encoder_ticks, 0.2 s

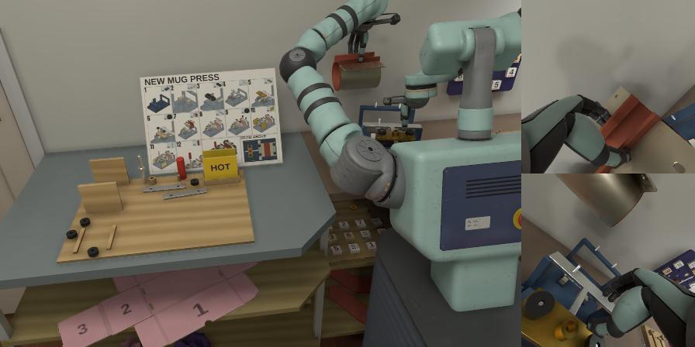R joints 155 40 -109 122 -122 96 -80, 474 -28 141, 13 -6 -99, 92 -36 14, 39, tips 15 13 104, 17 64 105, 3 65 105. L joints 128 50 -67 78 116 -114 93, 631 81 300, 0 0 -100, -100 0 0, 46, tips 13 -8 104, 18 -66 105, 3 -67 105. Torso joints 109. Base. Camera -576 515 688, 84 -8 -54, -12 -99 -3
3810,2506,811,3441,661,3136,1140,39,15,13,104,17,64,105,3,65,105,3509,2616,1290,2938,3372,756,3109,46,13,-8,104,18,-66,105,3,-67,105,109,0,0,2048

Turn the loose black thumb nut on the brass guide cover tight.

3816,2575,797,3505,639,3111,1132,37,14,15,104,17,64,105,3,66,105,3511,2617,1290,2941,3375,754,3112,31,15,-26,102,18,-55,104,3,-61,104,110,0,0,2048
